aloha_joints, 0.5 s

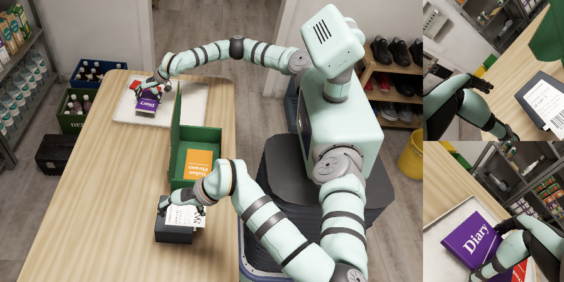R joints 67 58 -51 85 71 -77 72, 658 -276 56, 0 0 -100, 99 -11 0, 75, tips 13 -5 105, 18 83 106, 4 83 105. L joints 58 97 -31 129 101 -85 80, 471 304 203, 0 0 -100, -100 0 0, 81, tips 13 10 103, 18 -89 104, 3 -90 105. Torso joints 183. Base. Camera 444 709 919, -4 -67 -74, -100 -3 8
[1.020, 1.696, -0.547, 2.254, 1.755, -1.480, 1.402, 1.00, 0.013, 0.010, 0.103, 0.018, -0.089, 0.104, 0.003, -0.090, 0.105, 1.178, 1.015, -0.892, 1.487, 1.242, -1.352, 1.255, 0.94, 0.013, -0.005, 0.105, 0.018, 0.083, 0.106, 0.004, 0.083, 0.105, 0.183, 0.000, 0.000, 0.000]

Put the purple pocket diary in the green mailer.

[1.019, 1.695, -0.548, 2.253, 1.755, -1.480, 1.401, 1.00, 0.013, 0.010, 0.103, 0.018, -0.089, 0.104, 0.003, -0.090, 0.105, 1.077, 1.305, -0.832, 1.971, 1.358, -1.480, 1.487, 0.75, 0.013, 0.018, 0.107, 0.018, 0.067, 0.108, 0.004, 0.073, 0.105, 0.183, 0.000, 0.000, 0.000]
